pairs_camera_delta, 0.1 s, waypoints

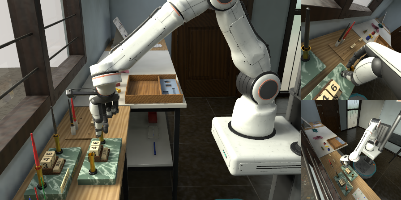R -188 112 1039, 1 92 39, -28 -37 88, 4, tips 32 52 176, 30 87 178, 3 68 177, -14 59 88, -31 58 79. Base. Camera 592, -1 -92 -39

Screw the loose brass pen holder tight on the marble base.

position x=+0 y=+0 z=+0 grip=+5 thumb thumb_x=-14 thumb_y=-3 thumb_z=+0 index index_x=+9 index_y=-10 index_z=+0 middle middle_x=+3 middle_y=+14 middle_z=+0 ring ring_x=+0 ring_y=+0 ring_z=-1 little little_x=+1 little_y=+0 little_z=-1 | base forward=+0 left=+0 turn_left=+0.0
